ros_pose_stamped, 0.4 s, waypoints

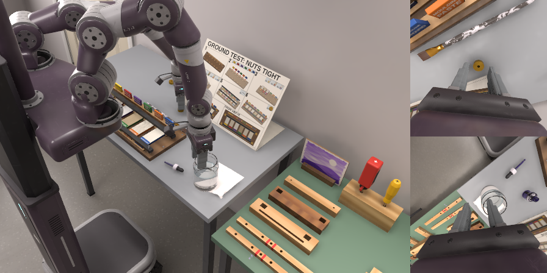R 242 -410 999, 0 0 -100, 43 90 0, 37. L 513 -30 864, 0 0 -100, 59 81 0, 43. Base. Camera -330 -969 1828, 54 50 -68, 70 -72 2
right_pose: {position: {x: 0.2417, y: -0.4105, z: 0.9993}, orientation: {x: 0.218, y: 0.976, z: 0.001, w: 0.002}}
right_gripper: {position: 0.0372}
left_pose: {position: {x: 0.5129, y: -0.0304, z: 0.8640}, orientation: {x: -0.311, y: -0.950, z: -0.001, w: 0.003}}
left_gripper: {position: 0.0431}
base: {forward: 0.0000, left: 0.0000, turn_left: 0.000}

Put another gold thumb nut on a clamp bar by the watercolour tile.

right_pose: {position: {x: 0.2419, y: -0.4105, z: 0.9992}, orientation: {x: 0.218, y: 0.976, z: 0.000, w: 0.002}}
left_pose: {position: {x: 0.5132, y: -0.0295, z: 0.8359}, orientation: {x: -0.362, y: -0.932, z: 0.000, w: 0.001}}
base: {forward: -0.0002, left: -0.0001, turn_left: 0.000}
